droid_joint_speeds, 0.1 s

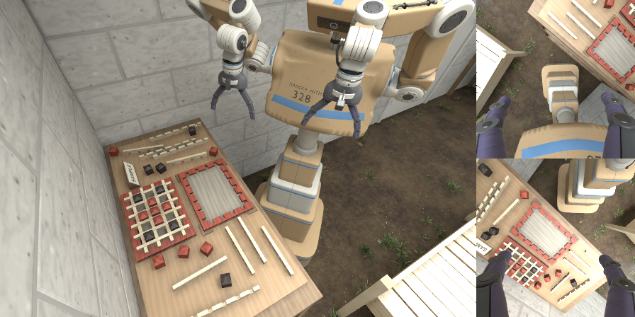R joints 150 34 -116 113 -82 48 72, 314 -265 1224, 0 0 -100, 1 100 0, 126, tips 0 -73 146, 0 72 147. L joints 156 -8 -126 81 -52 71 -88, 342 52 1271, 0 0 -100, 0 -100 0, 126, tips 0 75 146, 0 -74 147. Torso joints 576. Base. Camera 952 -1 1718, -64 -24 -73, -37 93 1

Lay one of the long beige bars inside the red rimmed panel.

[0.04, 0.25, -0.46, 0.59, 0.60, -0.37, 0.51, 0.15, 0.000, 0.000, 0.000, 0.000, 0.000, 0.000, 0.00, 0.00, 0.00, 0.00, 0.00, 0.00, 0.00, 0.00, 0.000, 0.000, 0.000, 0.000, 0.000, 0.000, 0.000, 0.000, 0.000, 0.00]
